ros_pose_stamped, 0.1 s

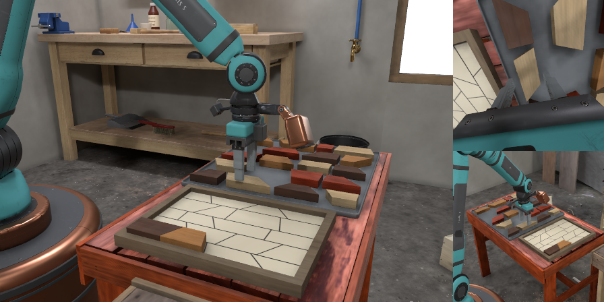R 655 204 606, 0 0 -100, 6 100 0, 59. Camera 939 -603 926, -36 88 -30, 93 38 -1
pose: {position: {x: 0.6546, y: 0.2041, z: 0.6062}, orientation: {x: -0.030, y: -1.000, z: 0.001, w: 0.000}}
gripper: {position: 0.0590}

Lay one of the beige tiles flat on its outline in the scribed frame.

pose: {position: {x: 0.6540, y: 0.2053, z: 0.5907}, orientation: {x: -0.030, y: -1.000, z: 0.002, w: 0.001}}
gripper: {position: 0.0480}
